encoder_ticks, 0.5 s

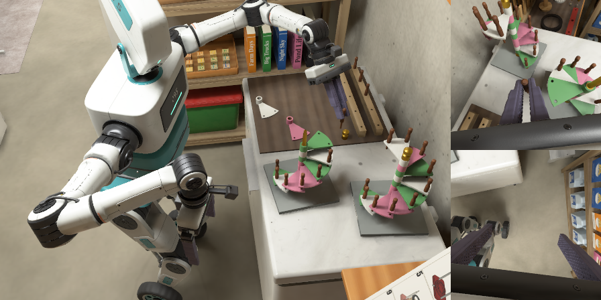R joints -7 112 29 114 -61 99 -147, 338 -380 254, 0 0 -100, 0 -100 0, 128. L joints 100 38 -82 83 -85 67 3, 632 116 255, 44 -42 -79, -68 -73 1, 11. Torso joints 360. Base. Camera 603 -910 1248, -21 62 -76, 96 26 -6
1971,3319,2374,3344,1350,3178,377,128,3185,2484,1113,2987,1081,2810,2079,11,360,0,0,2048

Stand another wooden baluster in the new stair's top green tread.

1972,3319,2375,3344,1351,3179,377,128,3191,2428,1125,3008,1092,2815,2102,7,360,0,0,2048
